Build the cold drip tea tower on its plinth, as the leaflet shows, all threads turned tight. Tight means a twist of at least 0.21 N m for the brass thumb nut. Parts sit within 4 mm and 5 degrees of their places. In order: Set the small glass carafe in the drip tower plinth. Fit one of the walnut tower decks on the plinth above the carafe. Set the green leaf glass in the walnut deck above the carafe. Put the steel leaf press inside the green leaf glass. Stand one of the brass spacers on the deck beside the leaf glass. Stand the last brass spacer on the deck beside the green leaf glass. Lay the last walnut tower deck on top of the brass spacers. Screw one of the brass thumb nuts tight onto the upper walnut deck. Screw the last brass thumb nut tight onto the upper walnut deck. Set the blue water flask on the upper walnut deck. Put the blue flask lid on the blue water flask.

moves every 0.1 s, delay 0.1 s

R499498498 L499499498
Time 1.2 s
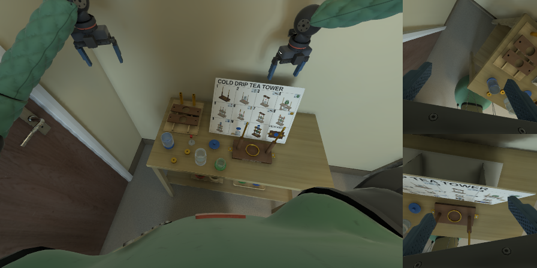C557 R588619403500600500598500520110e660497321 L404604404500600500598500520110e345598303

B498497497
B493489489
B487479478
B481470468
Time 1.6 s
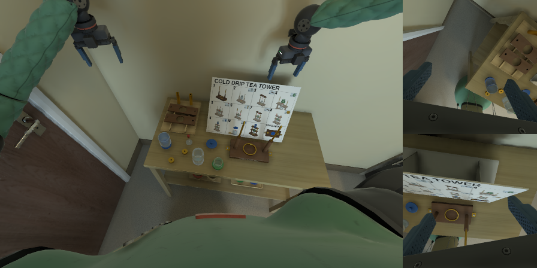C557 R589618402501600500598499520110e664497320 L405605403501600500598499520110e348598302

B475462460
B472458454
B470454449
B468451447
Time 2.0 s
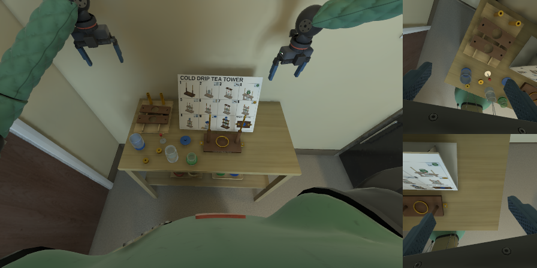C557 R588619402499600500598501520110e661497320 L404603403500600500598500520110e344598302

B469453450
B472458454
B476464460
B482471469
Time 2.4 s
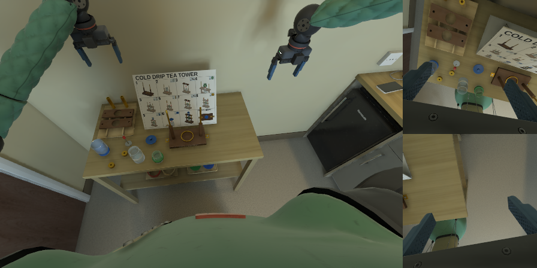C557 R586619403499600500598501520110e658496322 L402603404499600500598501520110e342598303

R496498500 B488480478
B494491490
hold
hold
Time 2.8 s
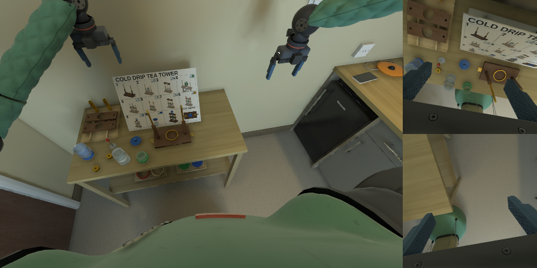C557 R586619403500600500598500520110e657496323 L402604404500600500598500520110e342598303

hold
hold
hold
hold
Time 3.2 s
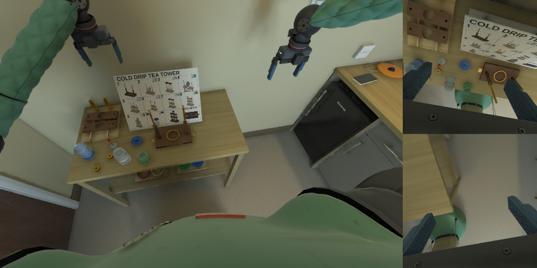C557 R588619403500600500598500520110e661497321 L404604404500600500598500520110e345598303

hold
hold
hold
L499506491501499500500e495497496
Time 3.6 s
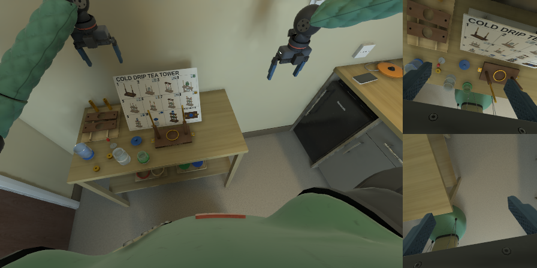C557 R587619403500600500598500520110e660497322 L403604404500600500598500520110e344598303

L500514481502498501500e485492486
L500523471502497501500e475485477
L500530464503497500500e471482471
L498533462503496500500e477494469
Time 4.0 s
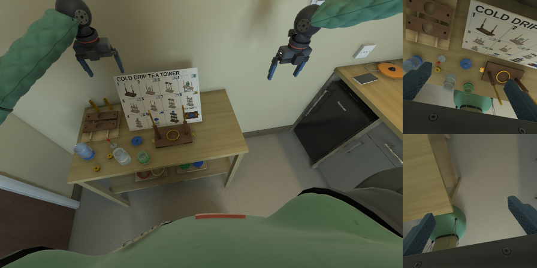C557 R588619403500600500598500520110e660497321 L404614393498600503597501524110e333592291

L498534462503496500500e485508469
L499536461503496500500e488513468
L499535462503496501467
L500536461503495501500
